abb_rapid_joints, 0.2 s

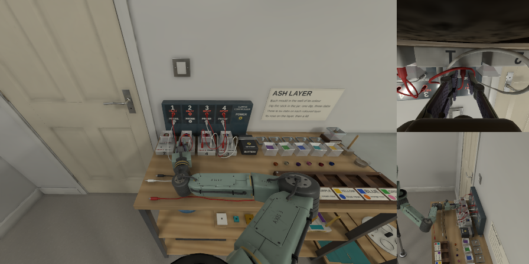R joints 55 85 -113 133 -20 -73 -79, 785 101 862, 99 14 -6, -15 99 -2, 21. Torso joints 594. Base. Camera 243 2 1339, 81 1 -59, 2 -100 0
MoveAbsJ [55.0,85.1,-112.6,133.2,-19.7,-72.7,-79.2], vmax, fine, tool0;
g_MoveTo 20.7;
Set_torso [593.9];
Set_base [0.0,0.0,0.0];

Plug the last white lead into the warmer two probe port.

MoveAbsJ [56.1,85.7,-112.3,135.7,-18.2,-73.7,-79.9], vmax, fine, tool0;
g_MoveTo 17.7;
Set_base [-0.1,0.0,0.0];
